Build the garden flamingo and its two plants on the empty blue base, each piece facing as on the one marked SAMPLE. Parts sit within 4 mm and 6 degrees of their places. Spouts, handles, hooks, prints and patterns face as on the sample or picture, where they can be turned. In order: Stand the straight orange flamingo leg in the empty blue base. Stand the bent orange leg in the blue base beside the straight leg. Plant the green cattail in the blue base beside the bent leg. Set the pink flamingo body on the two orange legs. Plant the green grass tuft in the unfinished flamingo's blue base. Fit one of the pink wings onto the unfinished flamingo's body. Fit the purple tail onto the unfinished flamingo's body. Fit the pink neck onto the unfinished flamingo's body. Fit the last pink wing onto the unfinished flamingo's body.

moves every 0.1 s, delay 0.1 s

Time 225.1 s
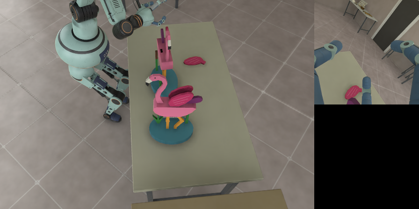C557 R510692523561512579579497439091t500446646i546527647m454527646e431634532

R534505535493489508500
R533512527488493508500
R529518517484496507500
R526522508482498506500
R523524500482500506500
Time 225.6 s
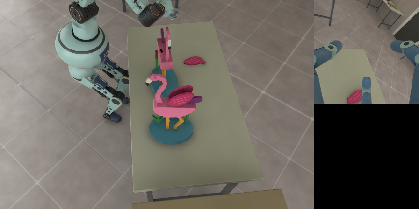C557 R526700536546538580587498451091t500446646i546527647m454527646e437636534

R522525495482501506500
R522527492482501505500
R521528490482501505500
R520530489482501505500
R519533488482500506500
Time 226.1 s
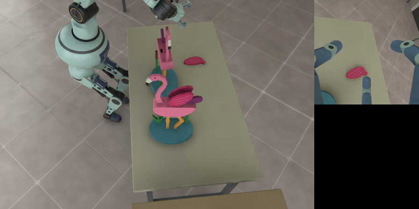C557 R538716531540567562588492452091t500446646i546527647m454527646e444640533

R519536489482499507500
R520539490482499508500
R520543492483498508500
R520546495484497509500
R518548498484497509500
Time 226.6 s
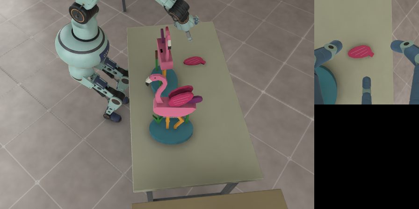C557 R547736525528587541590491458091t500446646i546527647m454527646e455647532

R517550501484497509500
R516550503485497509500
R515551504485497509500
R513552506486497508500
R511551508486496507500
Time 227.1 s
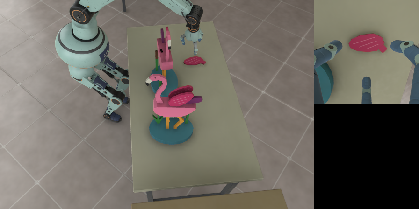C557 R556767525507599514594498466091t500446646i546527647m454527646e476668535

R508548508488497505500
R506544507491498503500
R503534504494499502500
R500522501
R499511500
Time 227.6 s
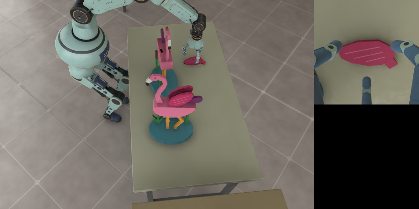C557 R559788528500600500595500469091t500446646i546527647m454527646e485682539

hold
hold
hold
R501507500
R502514499
R501514499
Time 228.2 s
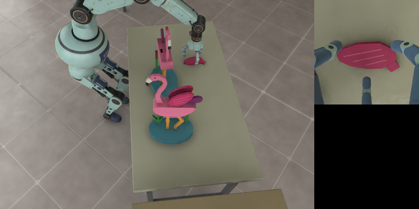C557 R559791528500600500595500469091t500446646i546527647m454527646e486684539

R501509500
R500504500
hold
hold
Rt500505500i496498500m504497500
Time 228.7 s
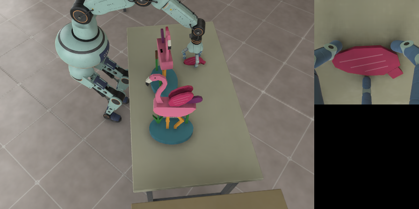C557 R559794527500600500595500469091t500446646i547527647m454527646e486686539

hold
Rt500505500i496498500m505497500
Rt500505500i496497500m505498500
Rt500505500i496497500m504498500
Rt500505500i496497500m504497500
Rt500505500i496498500m504497500
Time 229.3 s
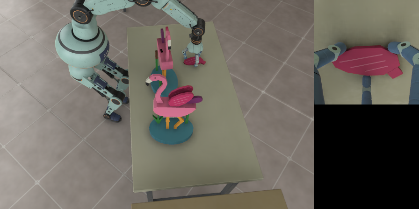C557 R559794527500600500595500469078t500454646i542524646m459524646e486686539

Rt500501500i498499500m502499500
Rt500505499i492496499m508496499
Rt500509499i486493498m514492498
Rt500511498i485492497m516491497
R500498500
R500494500i487495497
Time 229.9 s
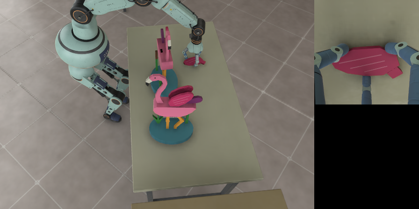C557 R559794527500600500595500469072t500458646i539520646m460523646e486686539

R500489500i486496498m516491497
R500487500i486497498
R500486500m515491497
R500487500
R500493500
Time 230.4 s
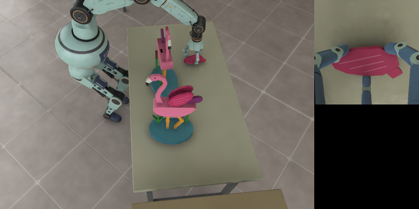C557 R559788527500600500595500469071t500458646i538520646m460523646e485682539

R500498500
hold
Ri486498498m516492497
R500498500t500510498i484497497m520490496
R499490499501501500500t500511498i482496496m522489495
R498479498503504501500i482495496
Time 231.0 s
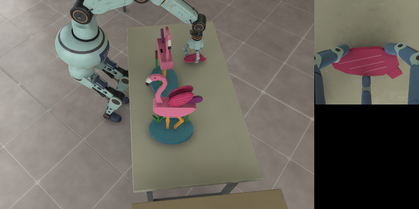C557 R559786527500600500595500469071t500459646i538521646m460523646e484680539

R495465495506508501500m521489495
R492456493509512502500
R490454493512514502500
R491456495513514501500
R492457497513514500500
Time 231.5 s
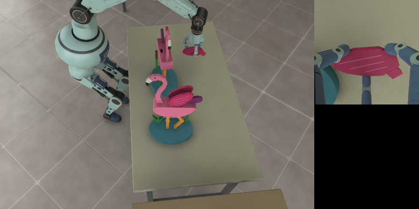C557 R555765525500599516587508452071t500459646i538521646m460523646e477669534

R493457499514513500500i481496496
R494457500515513499500
R495458500514513498500
R496458501514512497500
R496459502515511496500
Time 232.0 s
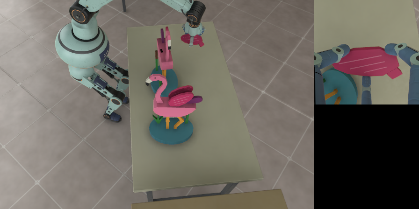C557 R552741525510591540574520435071t500459646i537522646m459523646e467659530

R497459502515511495500
R497460502515512495500
R496462501514512495500
R494463500514511495500i482496496m522490495
R491465498515511495500
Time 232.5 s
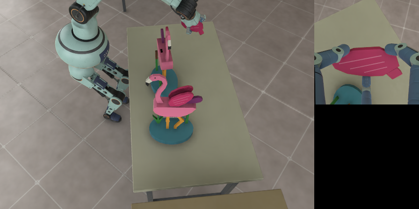C557 R551719527530576558561532427071t500459646i537522646m459523646e456649529

R489467497515511495500
R485470495515511496500
R482473494515511496500
R478477493516511497500
R472481492516510498500
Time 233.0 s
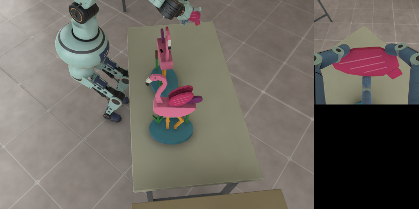C557 R543702525550554568549547427071t500459646i537522646m459523646e443640530

R467485492516509498500
R463487492517509498500
R461490493517508498500t499509498m522490495
R460492493517508497500
R461493494517508497500
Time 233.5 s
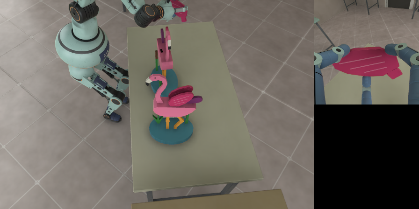C557 R524694522564529571540567437071t500459646i537522646m459524646e431634534

R462494495516509497500
R464494494515510496500
R466494493515510496500
R470496491514511496500
R475498489513512497500t499508498i483497496m522491495
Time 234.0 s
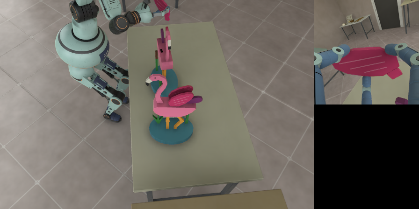C557 R504689518579503561535580451071t500459646i537522646m459524646e424631538

R482501485513513499500
R489503480512514500500
R496507473511514502500
R503510468510514505500
R509515464510514507500
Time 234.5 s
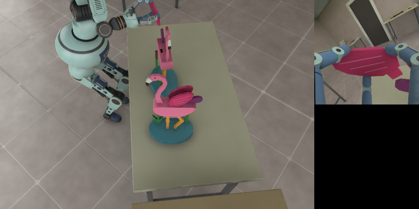C557 R498691506592491538524590463071t500460646i537523646m460524646e423631536

R513518462510514508500
R516523462510513508500
R516527465508511508500
R511527478505507505500
R505522491502503502500
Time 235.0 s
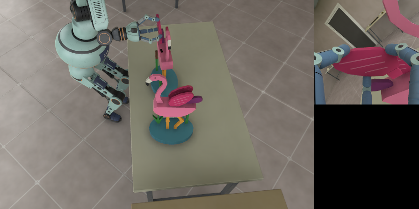C557 R504703486599499515505597476071t500460646i537523646m460524646e428635526

R502512498
R500504500500501501500
hold
R500500501
hold
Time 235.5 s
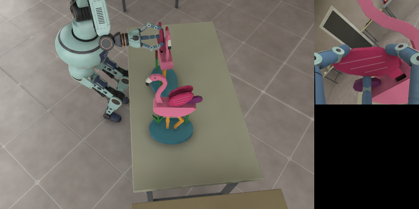C557 R505707485599500513503597477071t500460646i537523646m460524646e429636524

R500504500499499501500
R500507500
R500507500
R500506501
R499505501
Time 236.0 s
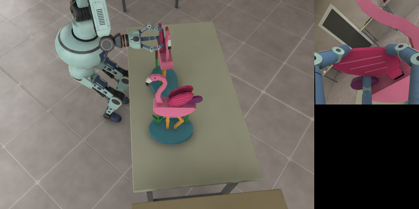C557 R505710485599501514502597476071t500460646i537523646m460524646e430637522

R500504500
R500503500
Rt499508499i482498497m524490495
hold
hold
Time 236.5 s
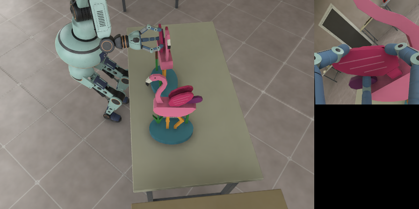C557 R505711485599501514503597476071t500459646i537521646m460523646e430638522

Rt499509498m522491495
hold
R500502499501500501500
R500502499502500502500
R501502499503500502500
R501503500503500501500
R500504500503501501500
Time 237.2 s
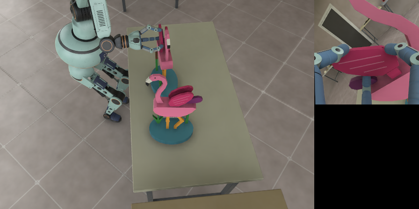C557 R505712485599502514501598479071t500458646i537521646m460523646e430638521

R500505501t499509498m524490494
R500507502501500501500
R500507502
hold
hold
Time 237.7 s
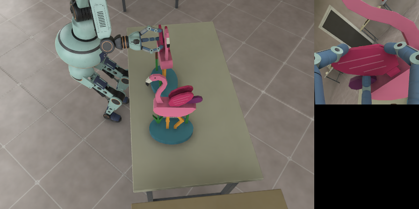C557 R505713486599502514501598481071t500457646i538519646m461522646e431638521

Rm522491495
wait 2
R500502500500500500500
R500502501499500499500
R500503501498500499500
R500503501498500498500
R500503501498500498500
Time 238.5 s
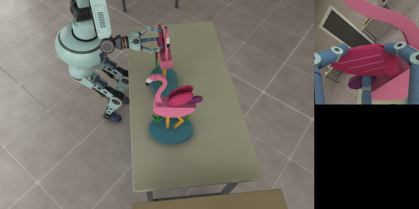C557 R505713486599500514503597478071t500457646i538519646m461522646e431639520

R500505500
R501507501
R501507501
Ri482501497m522490495
hold
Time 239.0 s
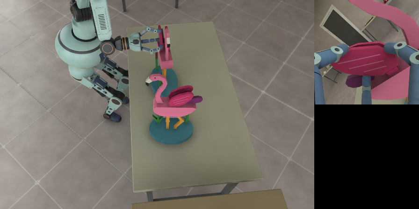C557 R505715487599499514504597476071t500457646i538519646m461522646e432640518

hold
R500505500500501500500
R500508501499501499500
R500510502
R500510502
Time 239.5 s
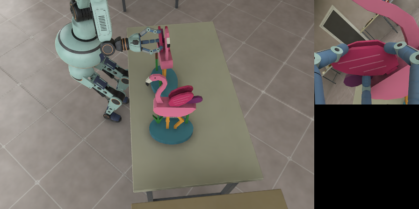C557 R504717487599498513505597474071t500457646i538519646m461522646e433641517

hold
R501505501t499511498i481503497m522489494
hold
hold
R501500501t499512498m521491495
R500497502500499502500t499509499i488499498m516493497
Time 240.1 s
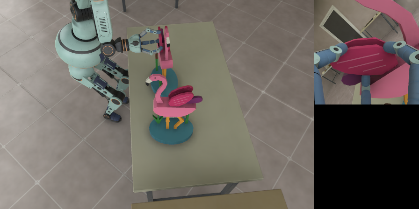C557 R504718487599498513505597474071t500456646i539518646m461521646e434641516

Rt500503500i495501500m505497500
Rt500497500i501499500m499499500
Rt500495500i503500500m498500500
Rt500493500i504502500m497501500
R500499500t500494500i505506500m496502500
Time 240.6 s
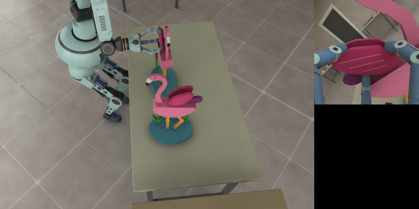C557 R504717488599499513504597474078t500452646i542519646m458523647e433640518

Rt500497500i503506500m497502500
Ri501504500m499502500
hold
hold
R492500499i500501500
R482500497
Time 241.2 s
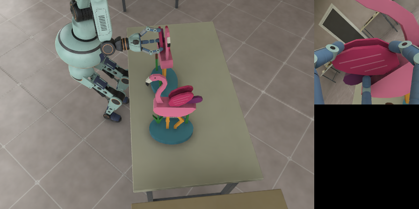C557 R504717488599499514504597474085t500449646i544524646m456525647e432640518

R473498495
R468495495
R470494495
R477495496
R488497498
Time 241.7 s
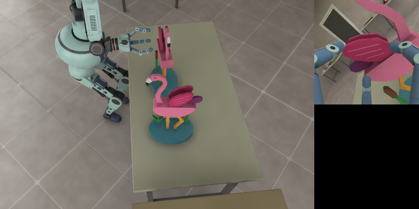C557 R489715486599499513504597474085t500449646i544525646m456525647e426638517

hold
hold
hold
hold
hold
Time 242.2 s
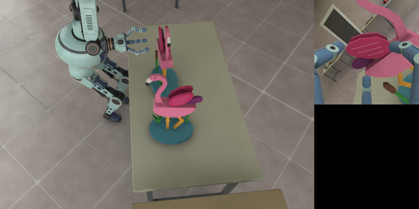C557 R487715486599499514504597474085t500449646i544525646m456525647e425638517

hold
hold
hold
hold
hold
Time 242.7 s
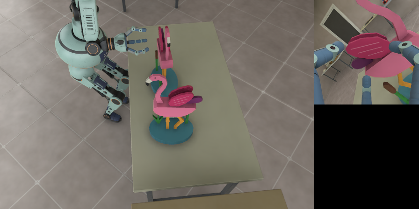C557 R487715486599499514504597474085t500449646i544525646m456525647e425638517

done
